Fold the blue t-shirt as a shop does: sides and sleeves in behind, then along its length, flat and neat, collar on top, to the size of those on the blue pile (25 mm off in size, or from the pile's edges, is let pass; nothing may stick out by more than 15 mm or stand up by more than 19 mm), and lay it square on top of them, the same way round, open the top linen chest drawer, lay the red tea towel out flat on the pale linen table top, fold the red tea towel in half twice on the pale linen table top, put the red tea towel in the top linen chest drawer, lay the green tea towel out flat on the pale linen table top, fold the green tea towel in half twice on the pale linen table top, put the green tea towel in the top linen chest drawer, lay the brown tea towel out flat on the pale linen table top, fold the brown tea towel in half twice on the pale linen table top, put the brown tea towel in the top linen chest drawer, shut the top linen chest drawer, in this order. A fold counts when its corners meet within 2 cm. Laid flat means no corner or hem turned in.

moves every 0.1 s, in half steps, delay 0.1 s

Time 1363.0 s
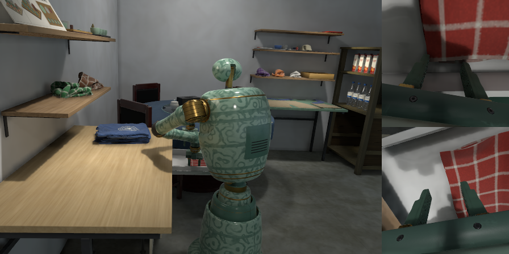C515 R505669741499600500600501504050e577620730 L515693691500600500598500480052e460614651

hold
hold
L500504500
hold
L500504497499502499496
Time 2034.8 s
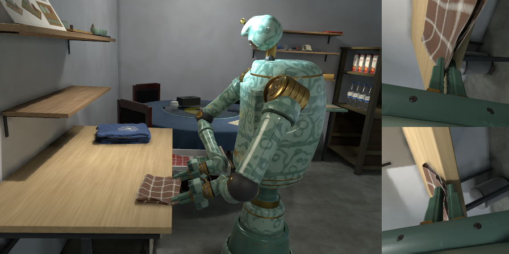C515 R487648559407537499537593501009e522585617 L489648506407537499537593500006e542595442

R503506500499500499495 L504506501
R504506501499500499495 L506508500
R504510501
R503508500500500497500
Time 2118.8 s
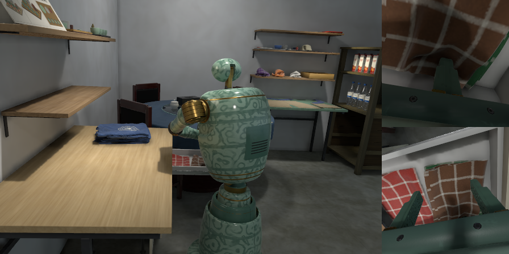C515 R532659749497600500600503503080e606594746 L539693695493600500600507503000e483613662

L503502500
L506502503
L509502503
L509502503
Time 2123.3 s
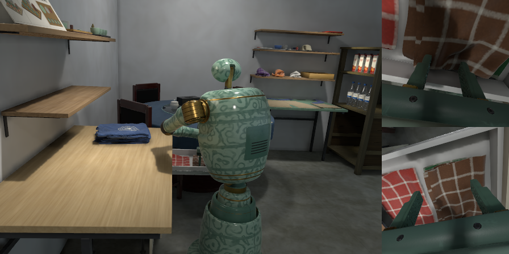C515 R532659749497600500600503503080e606594746 L531689693498600500600502503046e473613658

L500516500
L500512500
L501510499
L501508499
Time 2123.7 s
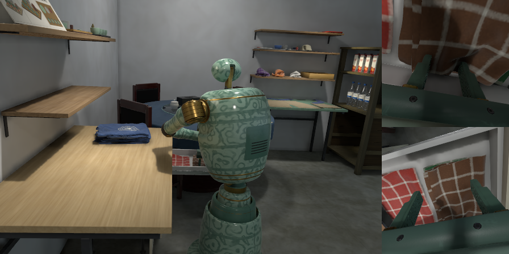C515 R532659749497600500600503503080e606594746 L531692693498600500600502503046e473615657

L501506499
hold
hold
hold
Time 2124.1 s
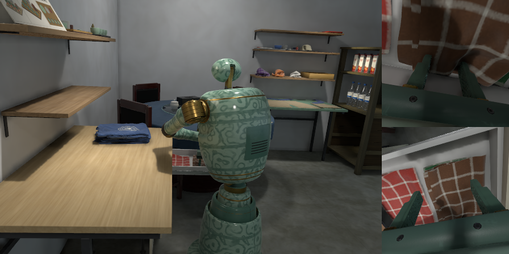C515 R532659749497600500600503503080e606594746 L531693693498600501600502503046e474615657

L499502499500500500504
L496502499500500500508
L494502500
L494502500500500500504
L494502500
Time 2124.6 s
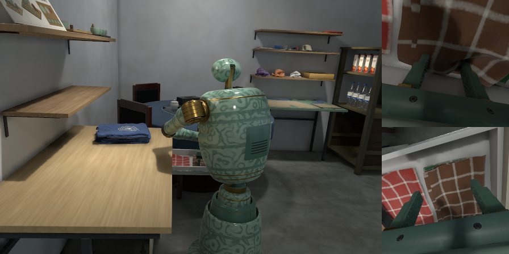C515 R532659749497600500600503503080e606594746 L530693693498600501600502503057e473615657

L493502499500500500505
hold
L493502499
hold
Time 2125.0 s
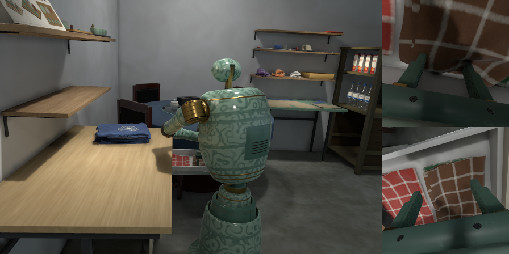C515 R532659749497600500600503503080e606594746 L530693693498600501600502503062e472615657

hold
hold
L497502500499500501504
L496502499
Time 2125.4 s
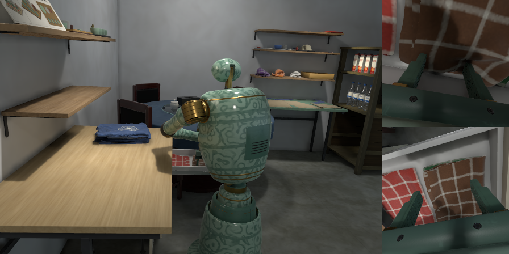C515 R532659749497600500600503503080e606594746 L529693693498600500600502503065e472615657

hold
L496500499
L499490499
L499482499
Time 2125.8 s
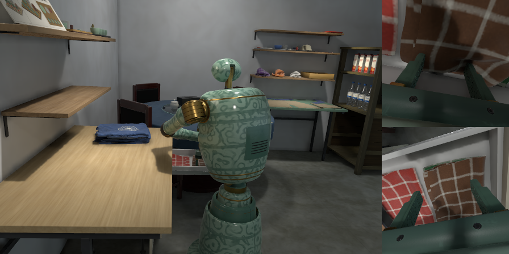C515 R532659749497600500600503503080e606594746 L529692693498600500600502503066e472614657

L499476499
L500474500
L501472499
L503474500500500500483
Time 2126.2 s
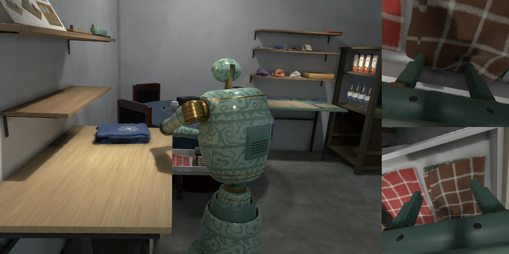C515 R532659749497600500600503503080e606594746 L529687693498600500600502503066e470611658

L509474503
L516474504500500503471
L517472505
L519472507500500506484
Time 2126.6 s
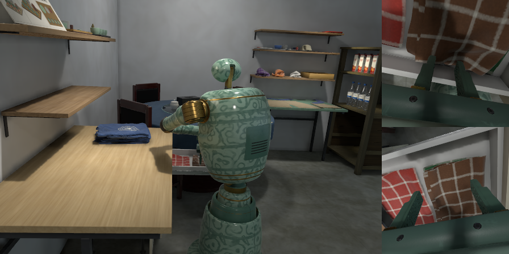C515 R532659749497600500600503503080e606594746 L531681694496600500600504503033e472608661

L520474505
L519474507500500503483
L519474507500500503500
L516476507499500504500
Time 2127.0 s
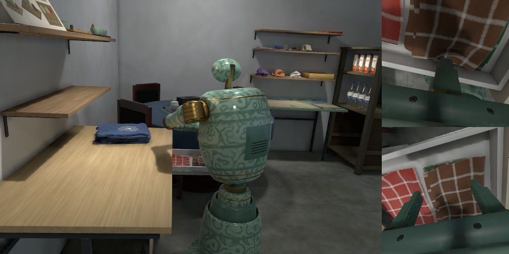C515 R532659749497600500600503503080e606594746 L535676696494600500600506503000e475604664

L511484503
hold
hold
hold
L518500501501500496510
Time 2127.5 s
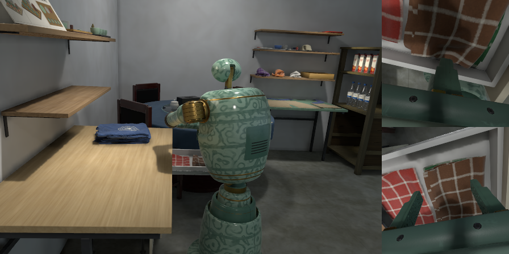C515 R532659749497600500600503503080e606594746 L536674696493600500600507503000e477602666

L537502502501500493513
L544506503501500490500
L540508502500500489506
L534510502500500489500
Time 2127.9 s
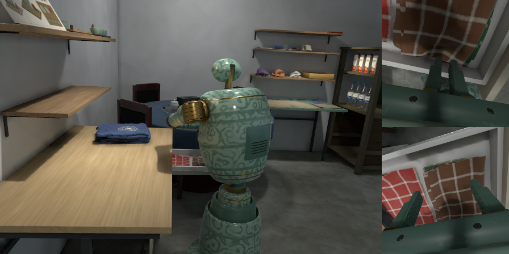C515 R532659749497600500600503503080e606594746 L543675697498600500600502503019e481605666

L531512502501500490507
L527514501503500489500
L521514501503500489506
L516516501501500490500
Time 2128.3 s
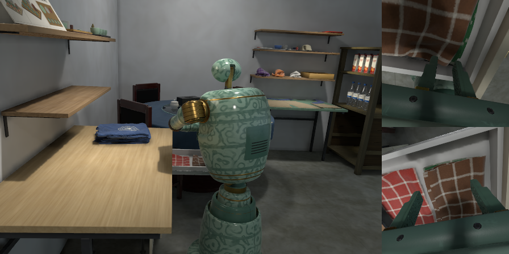C515 R532659749497600500600503503080e606594746 L549678697506600501600494503032e483609665

L511518500501500490500
L506526500
L500534500500500497500
L499536499
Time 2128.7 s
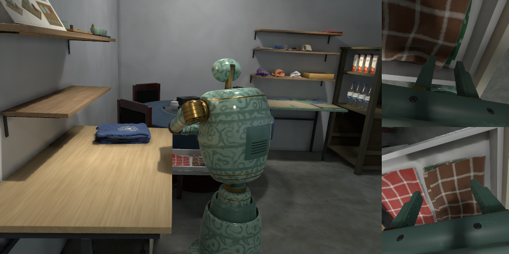C515 R532659749497600500600503503080e606594746 L551683698511599501599489503032e484614663

L499534499
L500528500
L500520500
L500514500
